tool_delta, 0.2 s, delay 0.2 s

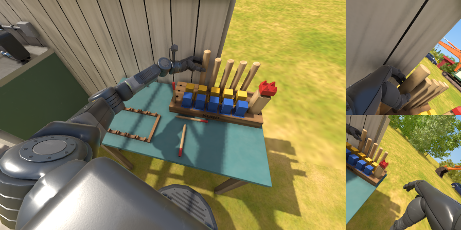R 486 270 95, 4 98 17, 27 -17 95, 96, tips 15 -12 123, 23 106 124, 6 106 125, -10 40 67, -21 39 60. L 151 406 608, 92 29 -25, -26 0 -97, 25, tips 15 -27 124, 24 -67 125, 7 -67 125, -10 -43 56, -22 -42 51. Base. Head 31 50. Camera 602, -3 80 59, 100 3 0

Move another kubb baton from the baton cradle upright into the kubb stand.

R500500500t500500500i499500500m499500500r500500500l500500500 L477500507500500500486t504466485i498516495m498519492r500500500l500500500 B500500500
